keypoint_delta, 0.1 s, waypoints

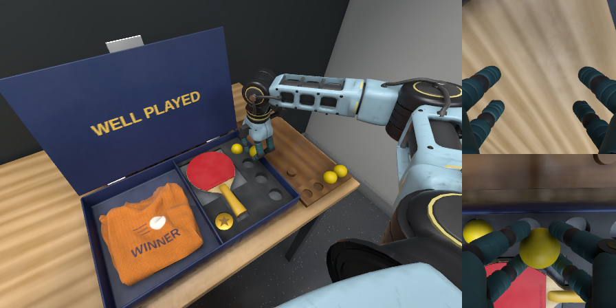R 77 510 460, 5 100 2, 53 0 -85, 15, tips 19 -15 130, 19 17 131, -19 19 131, -19 -18 131. L -423 412 64, 0 100 0, 3 0 -100, 69, tips 19 43 131, 19 -42 131, -19 -43 131, -19 43 131. Base. Head -32 49. Camera 1403, 0 75 66, 100 0 0

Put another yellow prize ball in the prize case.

R486535508496500481480500507t500501500i501497499m501493498r501506498 L500500500502499495499499504t500500500i500500500m500500500r500500500 B500499500 E501500
